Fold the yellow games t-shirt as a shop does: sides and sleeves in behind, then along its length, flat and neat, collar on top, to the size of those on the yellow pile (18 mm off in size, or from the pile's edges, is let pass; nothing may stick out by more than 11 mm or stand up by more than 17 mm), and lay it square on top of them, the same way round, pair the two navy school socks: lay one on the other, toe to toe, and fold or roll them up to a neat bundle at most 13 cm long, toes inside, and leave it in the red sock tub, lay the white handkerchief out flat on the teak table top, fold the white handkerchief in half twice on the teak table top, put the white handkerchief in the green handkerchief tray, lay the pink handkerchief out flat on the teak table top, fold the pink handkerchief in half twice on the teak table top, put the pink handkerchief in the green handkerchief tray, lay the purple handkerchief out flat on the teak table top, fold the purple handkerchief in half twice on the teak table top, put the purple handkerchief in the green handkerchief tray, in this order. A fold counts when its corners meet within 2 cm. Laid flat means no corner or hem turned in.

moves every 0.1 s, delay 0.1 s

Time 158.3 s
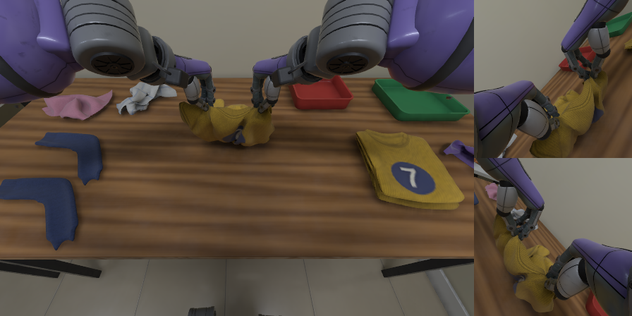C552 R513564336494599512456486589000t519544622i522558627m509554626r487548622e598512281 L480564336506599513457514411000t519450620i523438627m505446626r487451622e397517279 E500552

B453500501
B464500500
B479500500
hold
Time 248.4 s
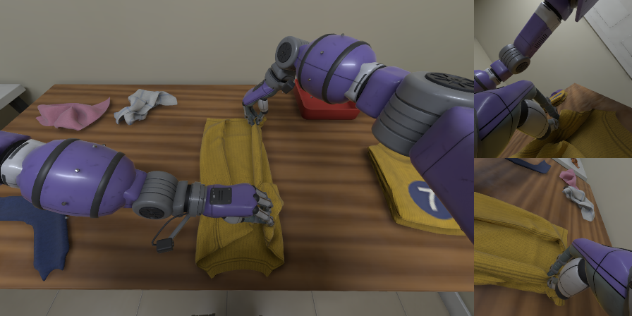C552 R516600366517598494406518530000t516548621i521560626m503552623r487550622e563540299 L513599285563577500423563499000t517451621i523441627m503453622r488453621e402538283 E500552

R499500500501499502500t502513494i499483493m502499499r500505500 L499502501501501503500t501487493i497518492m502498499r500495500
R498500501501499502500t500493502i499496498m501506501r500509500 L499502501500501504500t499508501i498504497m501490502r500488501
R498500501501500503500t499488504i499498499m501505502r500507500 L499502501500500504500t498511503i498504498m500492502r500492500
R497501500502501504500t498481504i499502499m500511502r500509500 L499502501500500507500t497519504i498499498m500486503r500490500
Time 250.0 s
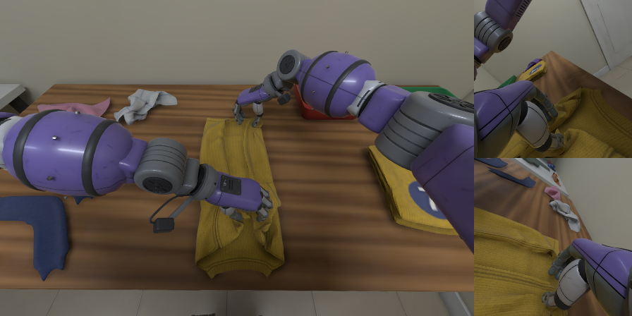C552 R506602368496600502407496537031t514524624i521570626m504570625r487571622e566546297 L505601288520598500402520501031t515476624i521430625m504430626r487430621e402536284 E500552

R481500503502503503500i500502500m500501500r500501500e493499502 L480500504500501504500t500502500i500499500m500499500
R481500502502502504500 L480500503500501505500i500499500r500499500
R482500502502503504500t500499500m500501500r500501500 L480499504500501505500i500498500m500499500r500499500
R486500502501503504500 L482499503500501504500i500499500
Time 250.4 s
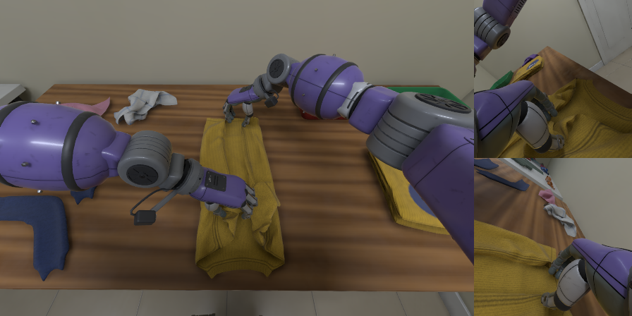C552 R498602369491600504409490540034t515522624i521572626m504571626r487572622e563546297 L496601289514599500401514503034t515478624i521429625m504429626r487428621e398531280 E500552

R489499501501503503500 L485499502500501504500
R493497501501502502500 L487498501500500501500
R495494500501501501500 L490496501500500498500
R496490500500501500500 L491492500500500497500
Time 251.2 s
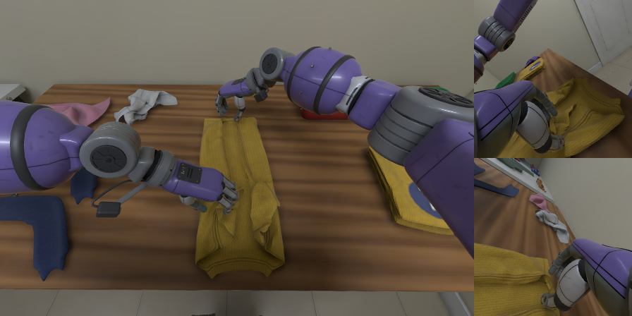C552 R493595370488599507412486545035t515522624i521572626m504572626r487573622e563545298 L486595290516599500401516503035t515478624i521428625m504428626r487428622e389529271 E500552

R516494500r500498500 L487492500500498499500i500501500m500501500
R522496499500500499500t500505499i500497499m500498499e516495497 L484493500500497500500
R527497499499499499500t500503500i500497500m500497500r500497500e517494496 L482492501500497500500t500499500r500501500
R529496499499499499500t500506499i500496499m500498499 L481491501500497500500i500501500
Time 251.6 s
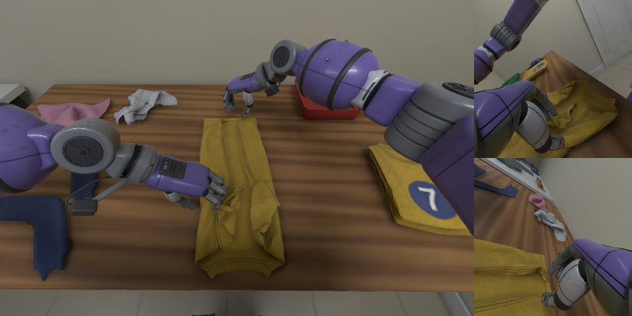C552 R500592370489599507412487545030t515525624i521570625m504570625r487571622e568543297 L480592290518598501402518500035t515478624i521429625m504429626r487428622e384529264 E500552

R531496499499499499500t500500501i500499500m500499500r500497500 L479492501500497501500r500502500
R531495499499499498500t500504499i500497499m500498499 L478492501500497501500t500499500i500501500m500501500r500501500
R532496499t501514496i500492498m500496499r500498500 L478491501499497500500r500501500
R529496499499499499500t500501500i500498501m500497501 L479491501499497500500t501495499i500503499m500502499
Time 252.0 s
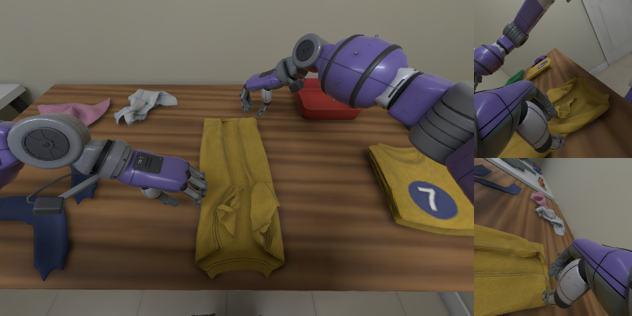C552 R513590369491599505411490544024t515528624i521566625m504568624r487567622e576541295 L471588291518598502402518496033t515477624i521430625m504429626r487429621e379529254 E500552

R527497499499499499500t500507499i500498500m500499500r500498500 L481492501500497500500t500499500i500501500m500501500r500501500
R524497499t499494502i500503501m500500501 L483493501t500496500i500502500m500502500
R521497499t500503500i500497500m500498500 L485494500500498500500t500501500i500499500m500500501
R511499500500499499500t501512496i500491498m500495499 L492496500t500501500
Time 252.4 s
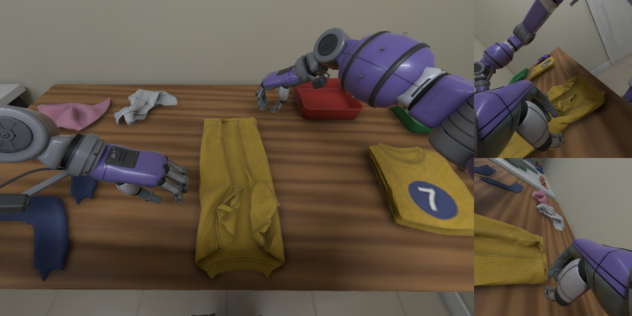C552 R525589369492600504410491543017t515533623i521564625m504566625r487565622e582541292 L463585291518598502402518492028t515474624i521431625m504431625r487430621e376528245 E500552

R504500500t500497501i500501500m500499500 Li500499500m500499500
Ri500504501
hold
R500500498
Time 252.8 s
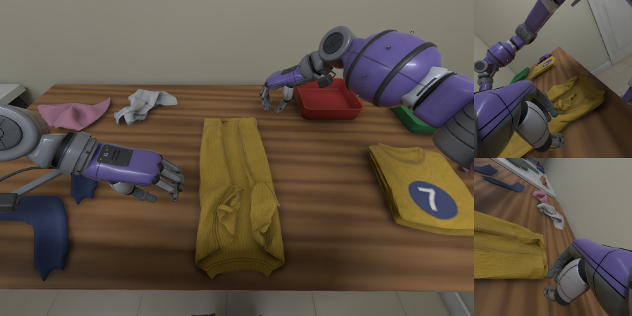C552 R527589369493600504410491543017t515532624i521563625m504564625r487565622e583541292 L462584291518598502402518491030t515475624i521430625m504430626r487430621e375528243 E500552

R502497489500499500500t500498500m500501500 L504501501500501501500
R505495479500497501500i500501500e521495490 L508501501m500501500
R507493472500496501500 L511500501500501502500e504496514
R507492469500495501500t500499500i500501500m500501500r500501500 L513500501500502502500e505493517
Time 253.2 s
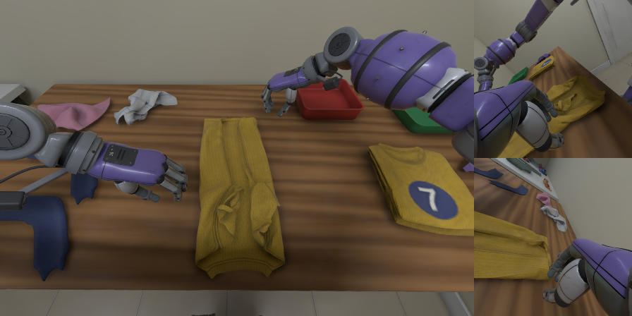C552 R528587363492600504409491540021t515529624i521565626m504565625r487565622e587540289 L464584291517599502402517492030t515475624i521430625m504431626r487430621e376528245 E500552

R506492466500494501500t500499500i500501500 L513501501500502502500e507495518
R506494464499494501500t500498500i500501500m500502500r500502500 L514502501499502502500r500501500
R506494462499494502500i500501500m500501500 L515503501499502503500t500496500i500502500m500502500
R505495462499493502500i500501500m500501500 L515503501500502503500t500499500i500501500m499500500
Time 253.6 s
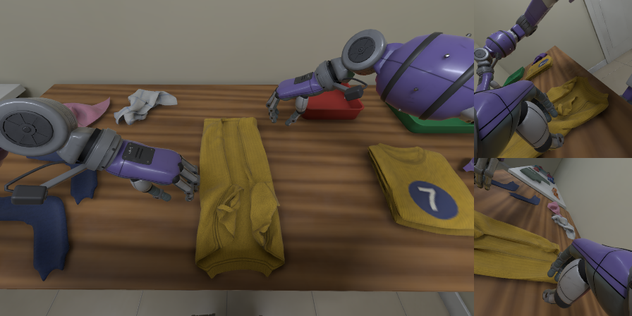C552 R530584348491599504406490533023t515528624i521566626m504566625r487567622e599538281 L470584292513599501401513495030t515475624i521431625m504431626r487431621e378526252 E500552

R504496461499492501500t500499500i500501500m500501500 L515503501500502503500m500499500
R502497462500492501500t500499500i500502500r500501500 L515503501500502502500m500499500
R501498464500492502500m500501500 L515504501500502502500
R500500465499492502500t500499500m500501500r500501500e514497482 L515505501500502502500
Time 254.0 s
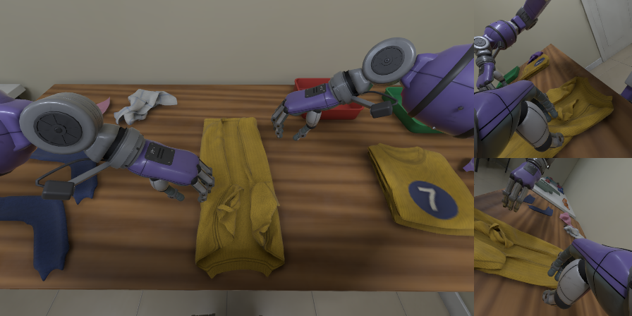C552 R532582331488599503403488522026t515526624i521567626m504567625r487568622e608539272 L476586292509600500400509498028t515474624i521432625m504431626r487431621e382525261 E500552

R499500468499493501500 L515506501
R496502470500493501500 L516507501500500501500
R492505469500494501500 L516508501
R489509470499495500500 L515508501500500501500e512498516
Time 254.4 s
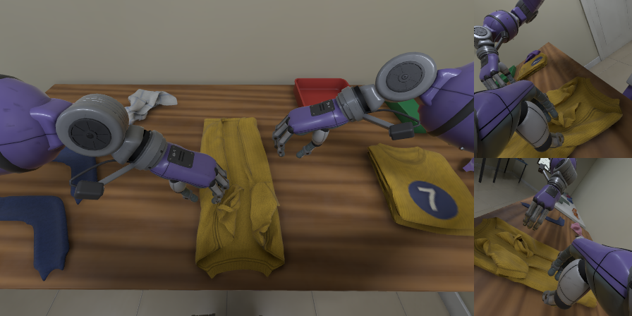C552 R531583317486599502402486512027t515526624i521568626m504568625r487568622e613538265 L483589293507600500400507500028t515474624i521432625m504431626r487431621e388525269 E500552

R486513472499495500500 L512509500e512497514
R485515473499495500500 L510509500501500501500e509500511
R487516478500495500500 L507510500e507502508
R490516485500496500500 L504510500500500501500e505503506
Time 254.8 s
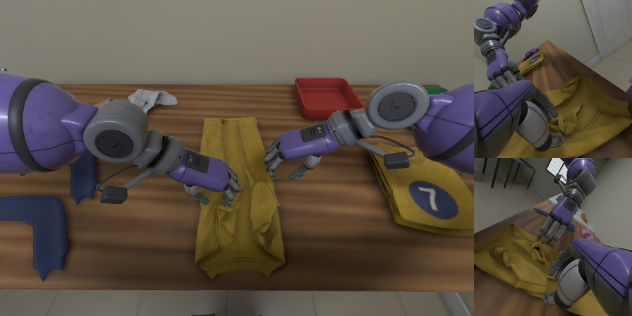C552 R525588305486599500401486505027t515526624i521568626m504568625r487568622e614540262 L488592293506600500400506500028t515474624i521432625m504431626r487431621e392524275 E500552

R494515491500497501500 L502510501
R497515496500497500500 L500510501
R499514499 L500511500
R500513500 L500511500
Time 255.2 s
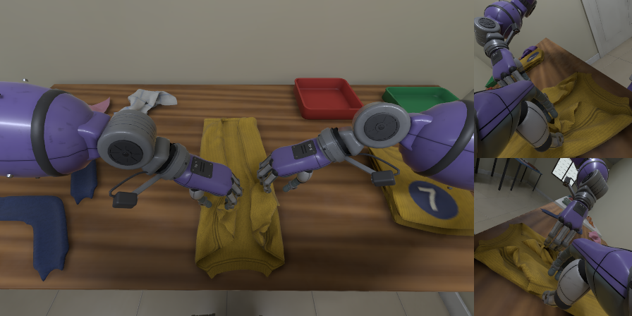C552 R522595302486599500401486500027t515526624i521568626m504568625r487568622e613542263 L488597293505600500400505500028t515474624i521432625m504431626r487431621e394526277 E500552

R501512500 L500510499
R500512500 L500510500
R500510500 L500509500
R500509500 L500508500
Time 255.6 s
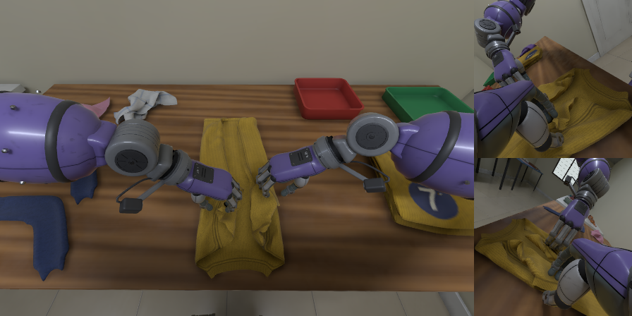C552 R523600302486599500401486500027t515526624i521568626m504568625r487568622e612545263 L488601293505600500400505500028t515474624i521432625m504431626r487431621e395529278 E500552

hold
R500502500
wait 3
R499500500t500503500i500498500r500495500 Lt500496500i500502500m500502500r500504500
R498500500t501512497i500493498m500497499r500494500 Lt501484496i500509498m500505498r500506500
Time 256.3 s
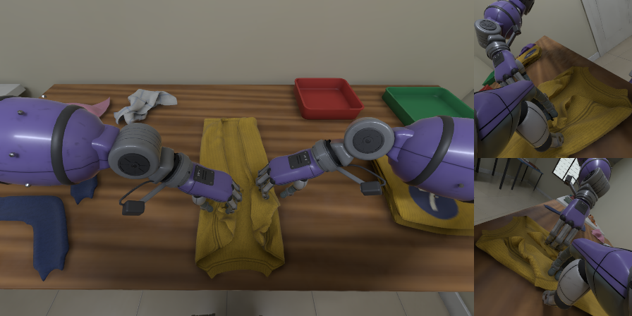C552 R523602302486599500401486500027t515526624i521568626m504568625r487568622e612546263 L488603293505600500400505500028t515474624i521431625m504431626r487431621e395530278 E500552

R497500500t500504500i500495500m500495500r500496500 Lt503469488i499518494m500510496
R497500500t500503500i500496500r500496500 Lt505461480i499524491m500514495r500504500
R497500500i500498501m500496501r500494500 Lt504472484r500503500
R497500500t500502501i500496500m500495500 Lt504476486i500519492m501507498r500503500
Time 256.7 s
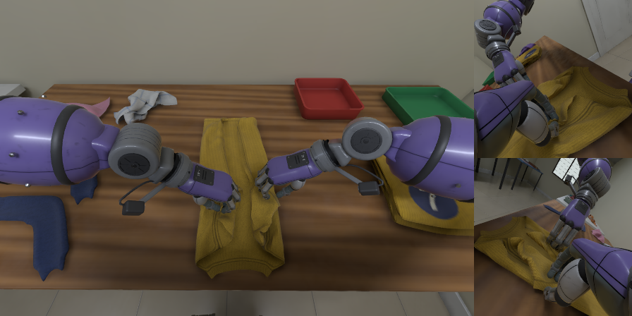C552 R522602302486599500401486500016t515532624i521563625m504564625r487563622e612546264 L488603293505600500400505500000t516455618i520441623m504441622r487437621e395530278 E500552

R497500500t500502501i500495500m500495500r500494499 Lt504476486i500521491m501506498r500504500
R498500500t500503500i500495500m500495500r500494499 Lt504476486i499522491m501507498r500504500
R499500500t500505500i500495500m500495500r500494500 Lt503475486i497523491
Rt500505500i500495500m500495500r500495500 Lt503475485i497524490m500507498r500503500
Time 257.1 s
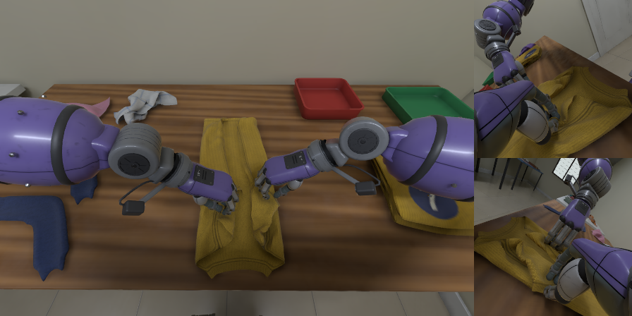C552 R520602302486599500401486500009t515534625i521558625m504558625r487555621e611546264 L488603293505600500400505500000t517452618i523439624m505445622r487442621e395530278 E500552

Rt500505500i500494500m500494500r500495500 Li499526489m500508497r500503500
Rt500505500i500494500m500495500r500495500 Lt505474484i501527488r500503500
Rt500505500i500494499m500494500 Lm501508497
Rt500507499i500494498m500495499 Lt504473484i499527488m501508497r500502500
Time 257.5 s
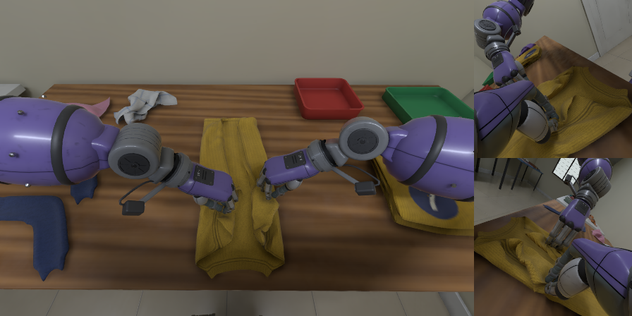C552 R520602302486599500401486500000t515539625i521553626m504552626r487549622e611546264 L488603293505600500400505500000t516451619i521439625m504446623r487445622e395530278 E500552

Rt500508499i500496499m500498500 Lt505473483i500528488
Rt502522491i498486494m501494496 Lm500509496
Rt505538480i496476488m501490493 Lt505472482i499529487r500501500
Rt507546470i496470483m502486491
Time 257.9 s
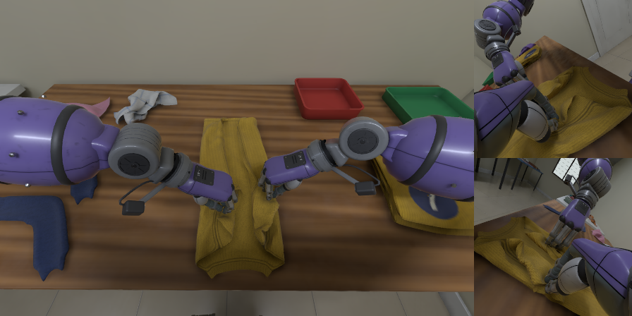C552 R520602302486599500401486500000t514540626i522552626m504549626r487547622e611546264 L488603293505600500400505500000t516451619i520439626m505447623r487447622e395530278 E500552

Rt508544472 Lm500509496r500501500
Rt508541473m503487493 Lt504471482
Ri496472484 Lm501509496r500501500
Rt508533477i496476486 Li497530486
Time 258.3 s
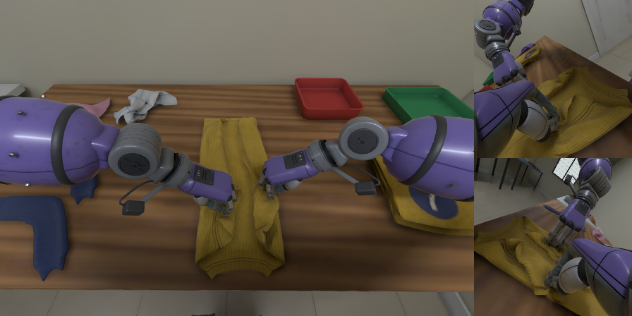C552 R520602302486599500401486500000t513552621i521546624m503547624r487547622e611546264 L488603293505600500400505500000t517451619i522439626m504449623r487448622e395530278 E500552

Lt504471481m501509495r500501500
Rt507532477m501488493 Lr500501500
Li497531486
hold
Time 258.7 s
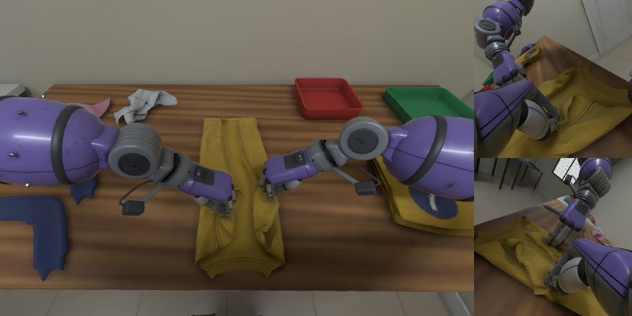C552 R520602302486599500401486500000t514552621i522547625m504547624r487547622e611546264 L488603293505600500400505500000t517450620i522439626m505449623r487449622e395530278 E500552

hold
R499498500 L496497499500500499500t504470480i497531485r500501500
R499496500 L491493499500500497500
R498494500500500501500t508531479e500495502 L488490499500500496500
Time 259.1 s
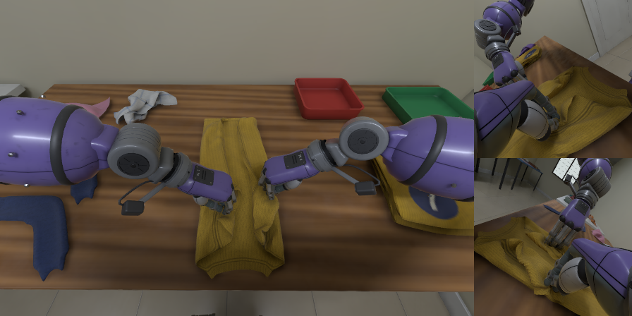C552 R520602302486599500401486500000t513554620i522546624m503547624r487547622e611546264 L488602293506600500400506500000t517451620i522439627m505449623r487450622e394530277 E500552

R497494500 L487489499500500495500
R495493501500500499500 L486488500500500494500
R493491501 L485488499500500494500
R489489500500500498500 L484490499500500494500
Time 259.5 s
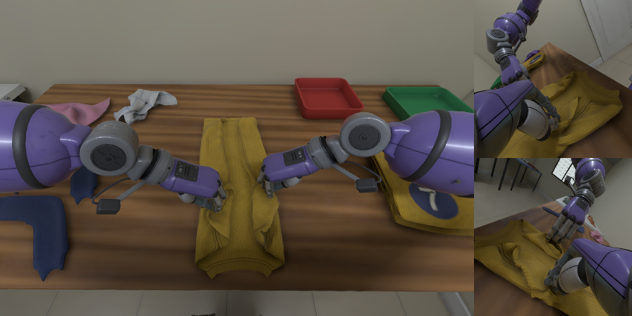C552 R519599302486599500401486500000t513554620i522547624m503547624r487547622e611544266 L483598292513599500401513500000t517451620i522439627m505449623r487451622e387530269 E500552

R486489500500500498500 L485491499500500493500
R484490501500500498500t501490503i500503501m501503501r500504500 L485495499499500493500
R482492501500500498500 L485498499499500494500
R482495501500500498500t500493501i500501500 L485500499500500494500
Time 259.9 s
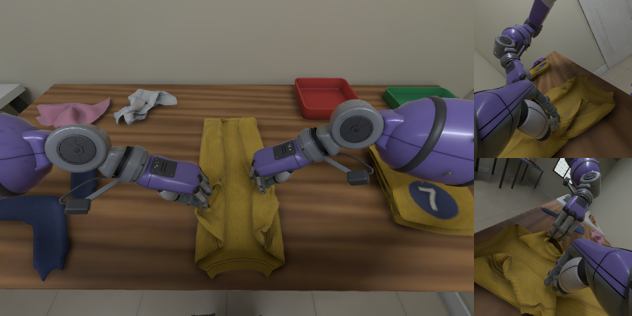C552 R513595302489599500401489500000t513553621i522548625m503547625r487547622e608543271 L476594292523597500403523500000t517450620i522439627m505449623r487451622e381532259 E500552

R483498501500500497500t500502498i500496498m500499499 L486500499500500494500
R483502500500500497500t499499499i501497499m499500500 L487501499500500494500
R483504500500500497500t498495501i501501501m500502501 L488501499500500494500
R484505500500500497500t498494501m500502501 L489502499500500495500
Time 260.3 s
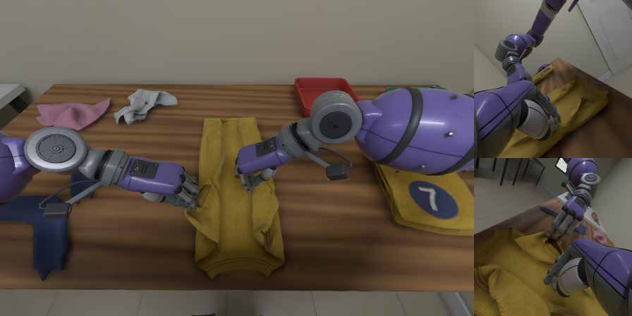C552 R506594302493600500400493500000t514552620i524548625m503548625r487550622e602544277 L471594291531595500405531500000t517450620i522439627m505449623r487451622e378534251 E500552

R485506500501500497500e485499513 L490502499500500496500
R485507500i501502501 L491502499500500496500
R486507500500500498500t497495501 L492502500500500496500
R488508499 L494502500500500496500
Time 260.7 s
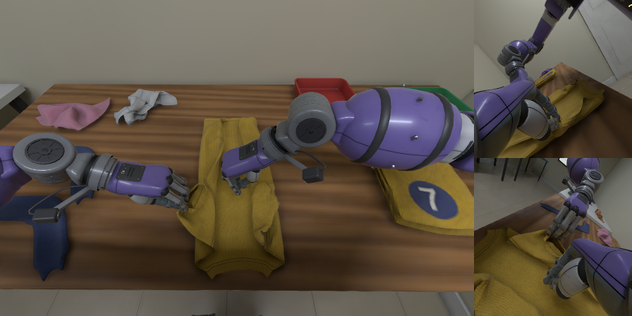C552 R499596303497600500400497500000t514550619i524549625m503548624r487551622e595544283 L466594291538593500407538500000t517450620i523439627m505449623r487451622e376535246 E500552

R491507499500500498500 L495502499500500497500
R495504499t496495501i501503501
R498501500t496495500
Ri502503501 L500500500
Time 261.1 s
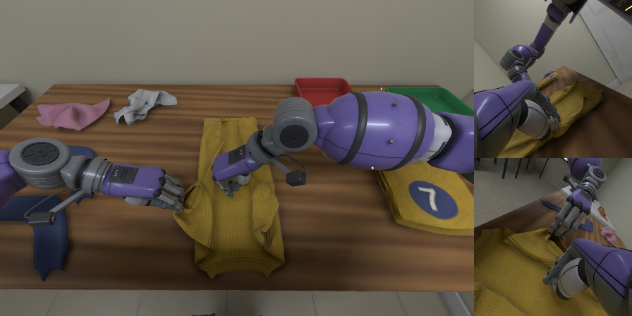C552 R496599302500600500400500500000t514550619i524548625m503548624r487551622e591546286 L465595291542591500409542499000t517450620i523439627m505449623r487451622e376535244 E500552

Rt496494500i502503501
Rm499503502
Rt495495501
R502497499500500501500t495492502i501504501m499506502r500504500
